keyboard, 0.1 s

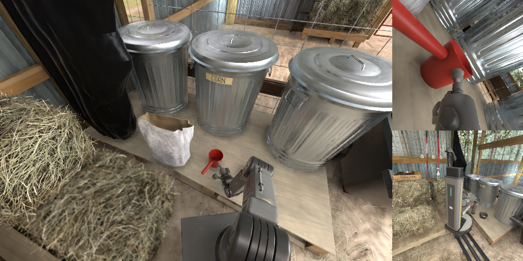R 150 959 575, -32 -1 95, 31 -95 9, 0. Base. Head -6 48. Camera 1037, 0 74 67, 100 0 0

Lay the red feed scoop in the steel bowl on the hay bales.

> w1
